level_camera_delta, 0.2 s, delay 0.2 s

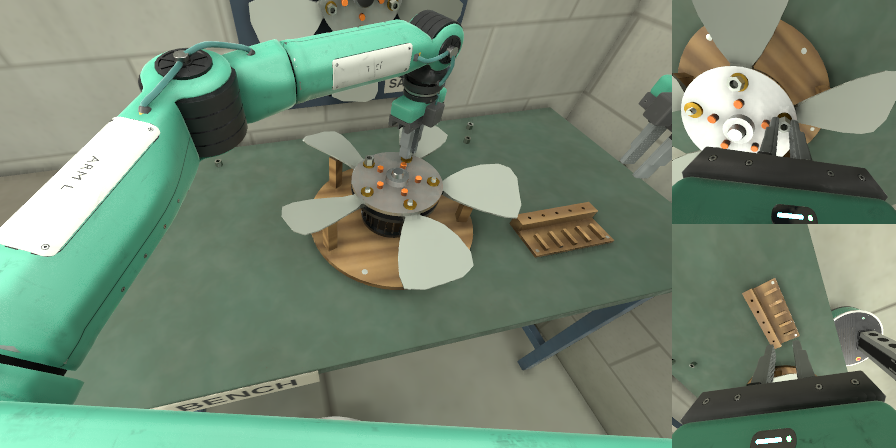R 495 325 400, -1 100 0, -3 0 -100, 26. L 152 397 537, 0 100 0, 71 0 71, 16. Base. Head 3 50. Camera 532, 0 77 64, 100 0 0

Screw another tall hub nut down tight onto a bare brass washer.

R500500500 L500503500499611501484 B500500500 E499500
